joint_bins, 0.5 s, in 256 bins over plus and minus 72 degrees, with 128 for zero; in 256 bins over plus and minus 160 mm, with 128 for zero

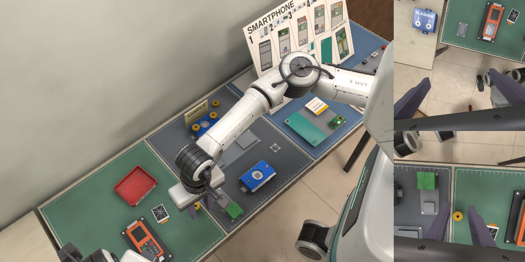R joints 99 -9 -104 65 -76 80 -81, 461 104 841, 0 0 -100, 46 89 0, 37. L joints -23 125 34 95 122 -93 23, 421 390 1035, 0 0 -100, 0 -100 0, 128. Torso joints 278. Base. Camera 246 396 1743, 32 -47 -83, -87 -48 -6

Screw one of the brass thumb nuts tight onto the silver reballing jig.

123 128 126 121 126 126 122 75 128 128 128 128 128 128 128 255 128 128 128 128
